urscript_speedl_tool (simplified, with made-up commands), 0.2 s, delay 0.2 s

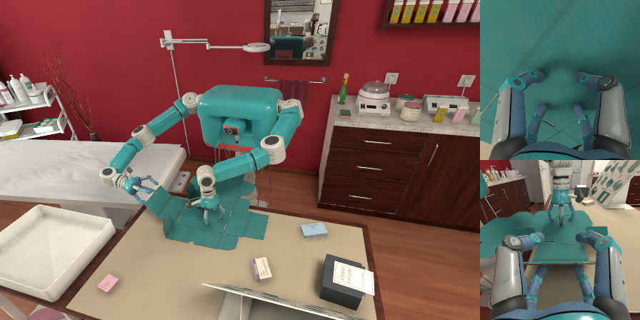R -417 714 834, 94 25 -25, -35 70 -63, 67, tips 0 -40 123, 39 0 123, 0 40 123, -41 0 123. L -154 793 759, 0 100 0, -96 0 26, 66, tips 0 39 123, 40 0 123, 0 -40 123, -40 0 123. Base. Camera 817, -2 56 83, 100 4 0

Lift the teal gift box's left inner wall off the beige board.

right: speedl(in_tool([0.106, -0.108, 0.140, -0.23, -0.23, 0.00]), a=5)
right: rq_move(121)
right: set_thumb([0.000, 0.000, 0.000])
right: set_index([0.000, 0.000, 0.000])
right: set_middle([0.000, 0.000, 0.000])
right: set_ring([0.005, 0.000, -0.005])
left: speedl(in_tool([0.000, 0.000, 0.000, 0.00, 0.00, 0.00]), a=5)
left: rq_move(122)
left: set_thumb([0.000, 0.000, 0.000])
left: set_index([0.000, 0.000, 0.000])
left: set_middle([0.000, 0.000, 0.000])
left: set_ring([0.000, 0.000, 0.000])
set_base([0.000, 0.000, 0.00])
